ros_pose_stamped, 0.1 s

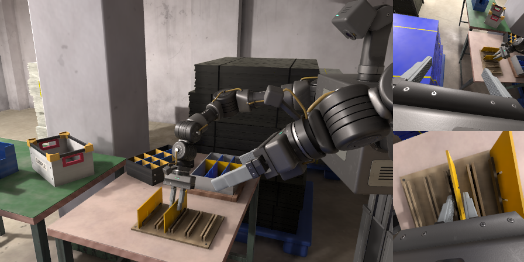R 621 -126 71, 14 36 -92, 93 -37 0, 21. L 464 389 456, 73 -39 -56, -48 -88 -1, 110. Camera 522 887 681, 2 -96 -30, -100 -2 0
right_pose: {position: {x: 0.6207, y: -0.1263, z: 0.0712}, orientation: {x: -0.810, y: -0.552, z: -0.164, w: 0.111}}
right_gripper: {position: 0.0213}
left_pose: {position: {x: 0.4643, y: 0.3886, z: 0.4556}, orientation: {x: 0.857, y: -0.220, z: 0.454, w: 0.109}}
left_gripper: {position: 0.1100}

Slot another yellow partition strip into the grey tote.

right_pose: {position: {x: 0.6208, y: -0.1264, z: 0.0710}, orientation: {x: -0.810, y: -0.552, z: -0.164, w: 0.111}}
right_gripper: {position: 0.0003}
left_pose: {position: {x: 0.4641, y: 0.3884, z: 0.4557}, orientation: {x: 0.857, y: -0.220, z: 0.454, w: 0.109}}
